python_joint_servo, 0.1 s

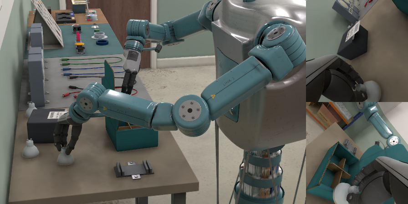R joints 46 58 -39 129 73 -66 -21, 431 -177 133, 22 -2 -98, 28 96 5, 13, tips 15 32 124, 21 61 125, 4 60 125. L joints 64 9 -46 60 51 -58 -35, 657 43 46, 21 6 -98, -47 88 -5, 14, tips 15 -32 124, 21 -61 125, 4 -61 125. Torso joints 259. Base. Camera 686 1420 724, -20 -91 -36, -98 21 0
right.servo_j([0.799, 1.011, -0.677, 2.256, 1.269, -1.152, -0.371])
right.gripper.move(0.013)
right.move_thumb(0.015, 0.032, 0.124)
right.move_index(0.021, 0.061, 0.125)
right.move_middle(0.004, 0.060, 0.125)
left.servo_j([1.112, 0.158, -0.807, 1.055, 0.896, -1.011, -0.604])
left.gripper.move(0.014)
left.move_thumb(0.015, -0.032, 0.124)
left.move_index(0.021, -0.061, 0.125)
left.move_middle(0.004, -0.061, 0.125)
torso.move(0.259)
base.move(0.000, 0.000, 0.000)

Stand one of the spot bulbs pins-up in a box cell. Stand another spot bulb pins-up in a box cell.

right.servo_j([0.805, 0.900, -0.750, 2.310, 1.130, -1.193, -0.256])
right.gripper.move(0.000)
right.move_thumb(0.016, 0.042, 0.121)
right.move_index(0.021, 0.054, 0.123)
right.move_middle(0.004, 0.058, 0.124)
left.servo_j([1.112, 0.158, -0.807, 1.054, 0.896, -1.010, -0.605])
left.gripper.move(0.000)
left.move_thumb(0.017, -0.044, 0.121)
left.move_index(0.020, -0.051, 0.122)
left.move_middle(0.004, -0.059, 0.124)
